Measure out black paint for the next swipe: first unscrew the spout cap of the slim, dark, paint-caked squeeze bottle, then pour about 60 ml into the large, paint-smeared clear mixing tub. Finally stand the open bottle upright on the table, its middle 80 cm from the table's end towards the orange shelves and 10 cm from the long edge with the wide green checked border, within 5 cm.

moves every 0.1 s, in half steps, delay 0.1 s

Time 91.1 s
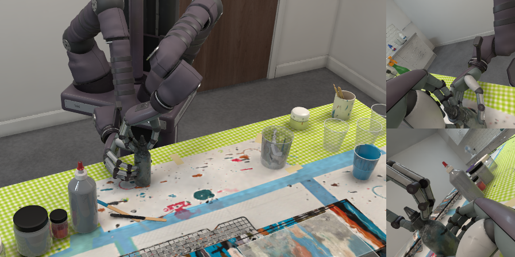C534 R477730544583514446446497416039t516513640i522567640m505567640r488566636l473563621e442654650 L478712544500600500599500488023t515478639i521439641m504441641r488446636l473443621e518643624

L499498501499398501500t502481495i499510496m501507497
L499496501497398500500
L499496501497398500500
L497496503497400500500
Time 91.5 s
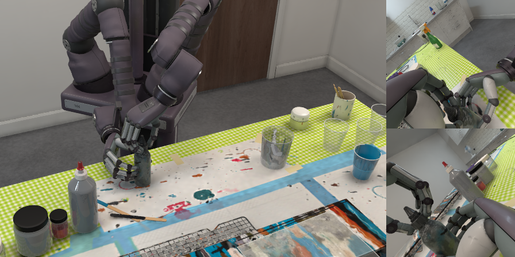C534 R477730544583514446446497416039t516513640i522567640m505567640r488566636l473563621e442654650 L478712544500600501590499543023t515477639i521439640m504440641r488446636l473443621e520635637

L497496503499406501500
Rr500495499 L497496503499412501500
L497496500497416500500e486482540
L494496500499420499500
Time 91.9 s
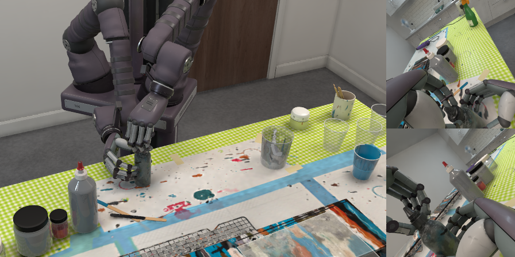C534 R477730544583514446446497416039t516513640i522567640m505567640r488566636l473563621e442654650 L478712544500600501557499582023t515477639i521439640m504440641r488446636l473443621e519630648

L494496500499420499500e475486523
L494496500497416500500e468488516
L496496501497412500500
L497496500497408500500
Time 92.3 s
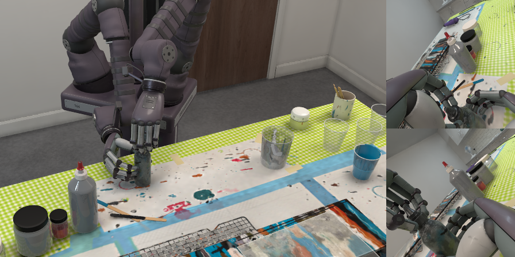C534 R477730544583514446446497416039t516513640i522567640m505567640r487566636l473563621e442654650 L478712544500600501515499599023t515477639i521439640m504440641r488446636l473443621e516628652

L499496499499402499500
L499496499499398499500
L499496499499396499500e412502469
L500496500499396499500
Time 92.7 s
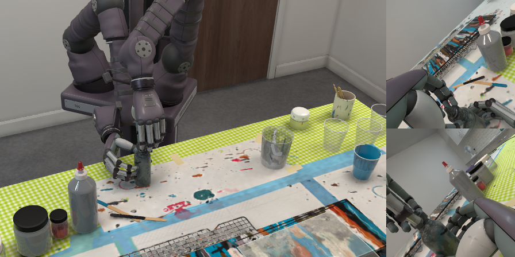C534 R477730544583514446446497416039t516513640i522567640m505567640r487566636l473563621e442654650 L478712544500600500463500593023t515477639i521439640m504440641r488446636l473443621e509627651

L500496500500396500500
L499496501500396500500
L499496501500396500500
L499496501501396499500
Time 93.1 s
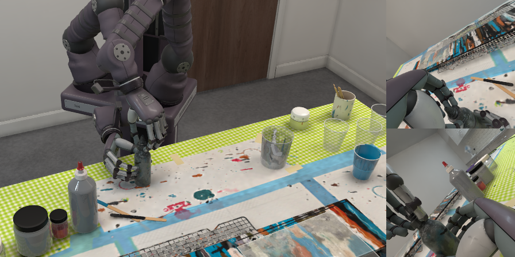C534 R477730544583514446446497416039t516513640i522567640m505567640r487566636l473563621e442654650 L478711543500600499419500559023t515477639i521439640m504440641r488446636l473443621e494629645

L500496503501396499500
L499496504503396500500
L499496504501396501500
L499496504501396501500
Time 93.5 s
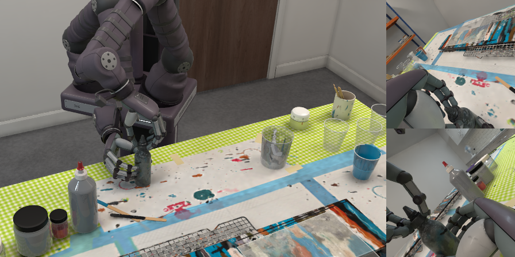C534 R477730544583514446446497416039t516513640i522567640m505567640r487566636l473563621e443654650 L478711543500600499400500506023t515477639i521439640m504440641r488446636l473443621e479635636

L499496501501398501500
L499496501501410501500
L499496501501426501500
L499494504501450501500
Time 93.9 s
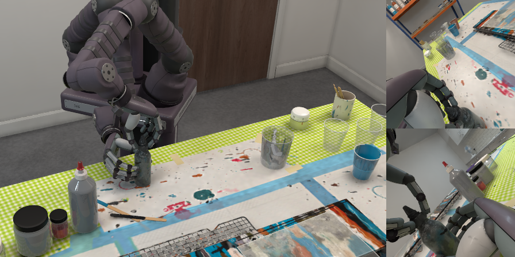C534 R477730544583514446446497416039t516513640i522567640m505567640r487566636l473563621e443654650 L479711543501600499411500454023t515477639i521439640m504440641r488446636l473443621e470645625

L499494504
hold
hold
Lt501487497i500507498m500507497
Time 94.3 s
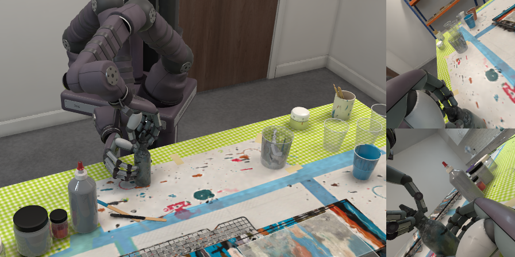C534 R477730544583514446446497416039t516513640i522567640m505567640r487566636l473563621e443654650 L479710543501600499420500440022t516477639i521439640m504440641r488446636l473443621e469649621

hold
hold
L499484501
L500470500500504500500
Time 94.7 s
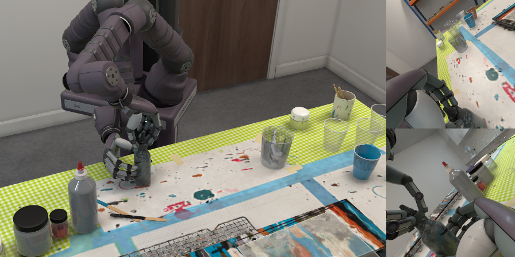C534 R477730544583514446446497416039t516513640i522567640m505567640r487566636l473563621e443654650 L478710543500600500420500440023t516477639i521438640m504440641r488446636l473443621e469650620

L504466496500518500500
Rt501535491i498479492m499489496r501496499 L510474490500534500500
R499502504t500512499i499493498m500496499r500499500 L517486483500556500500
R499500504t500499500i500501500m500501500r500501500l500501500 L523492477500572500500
